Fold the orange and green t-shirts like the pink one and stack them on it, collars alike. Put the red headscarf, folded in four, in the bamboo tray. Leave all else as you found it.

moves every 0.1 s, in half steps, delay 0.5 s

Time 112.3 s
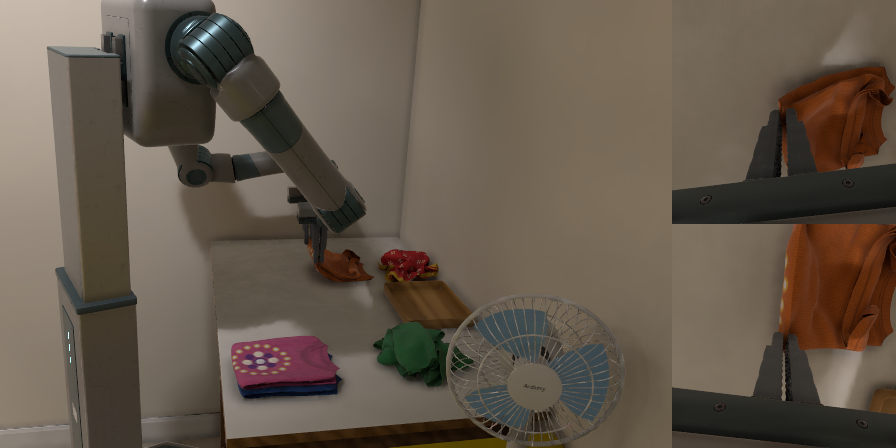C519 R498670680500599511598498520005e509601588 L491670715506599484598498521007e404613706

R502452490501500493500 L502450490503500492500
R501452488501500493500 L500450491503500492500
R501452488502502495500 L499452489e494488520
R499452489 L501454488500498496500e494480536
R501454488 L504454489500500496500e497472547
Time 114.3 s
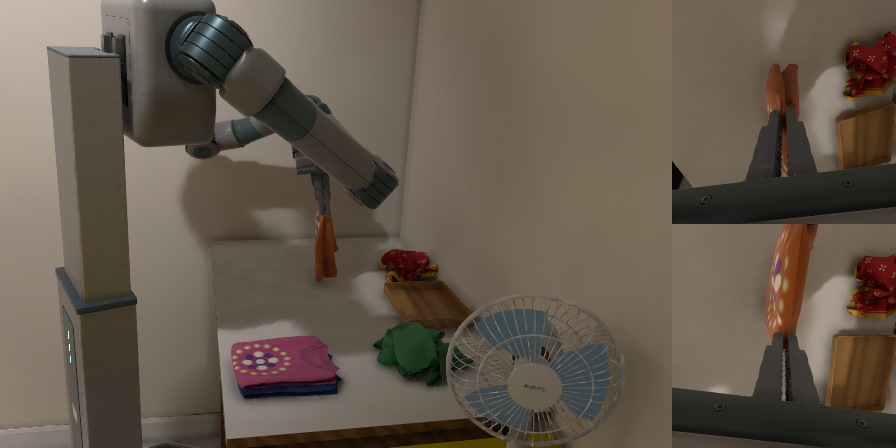C519 R502632672514598512599486507005e527584588 L499632707518597485598483510007e408595728

R495480485499520503500e515474504 L521480484499520498500e534482502
R493482485499522503500e520468504 L521482484500522500500e533472509
R493482485500524504500e522462505 L521482484500524500500e533464516
R492484486502526504500e522460505 L522482481502526499500e536464512
R490486487502526504500e520460506 L522484481499526498500
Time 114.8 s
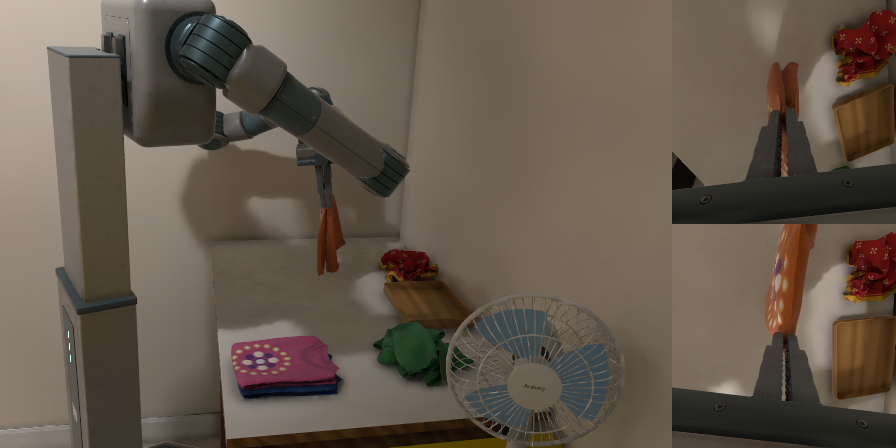C519 R502627669514599510599487496005e530578589 L503627704516597482599483498007e414589731

R488486488500528504500e519462507 L521486479499528498500
R489488490500528504500e517462508 L521488479500528500500
R487492491500528504500e516466506 L521490479500528500500
R490494493502520504500e511476504 L515492484502520499500
L507496490
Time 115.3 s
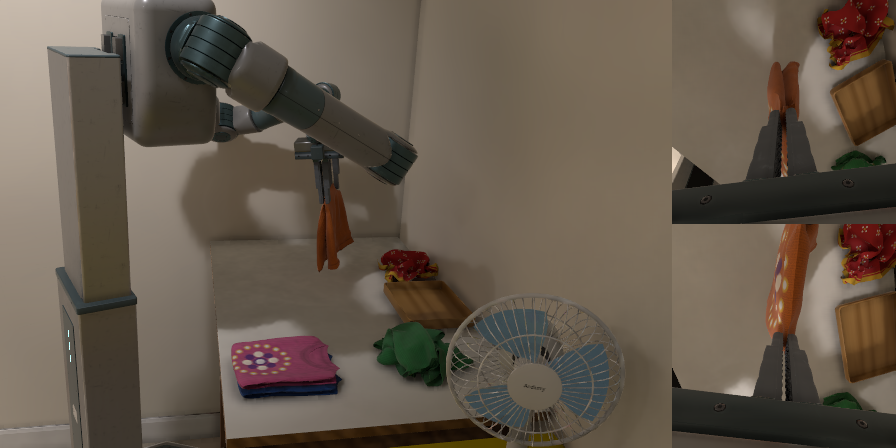C519 R501623666513599508597489478005e535571590 L508623701513597480597483481007e421583733

hold
hold
hold
hold
hold
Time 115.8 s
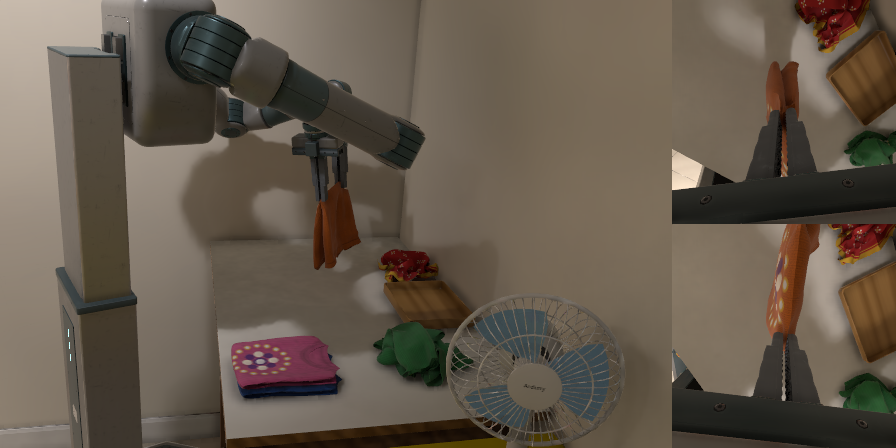C519 R499621665512599506591491461005e537565591 L512621697509597478592483463007e427581732

hold
L499498498
hold
L499498498
hold
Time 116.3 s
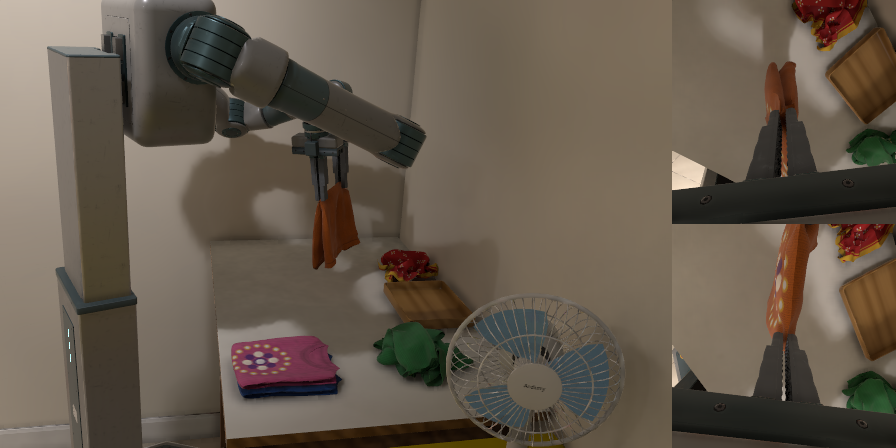C519 R499621665512599506591492460005e537565591 L512621697509597478591483463007e427581732

hold
hold
L499498498
hold
B500501497
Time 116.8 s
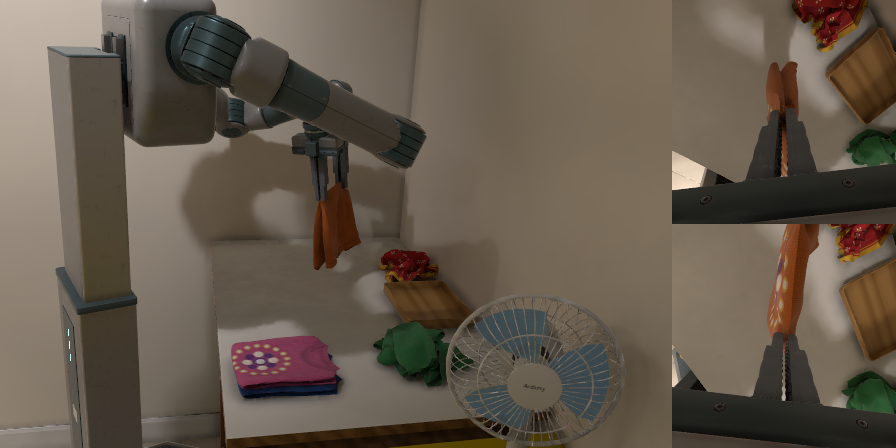C519 R499621665512599506591492460005e537565591 L513622697509597478591483463007e427581732

B498504488
B497507476
B495511464
B494515454
B492519444
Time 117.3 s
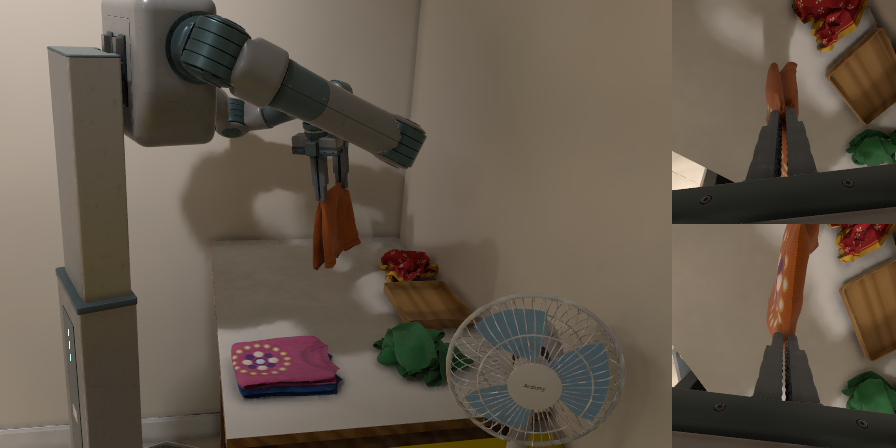C519 R499621665512599506591492460005e537565591 L513622697509597478591483463007e427581732

B492521435
B491523428
L499498498 B491524423
B490526420
B490526418
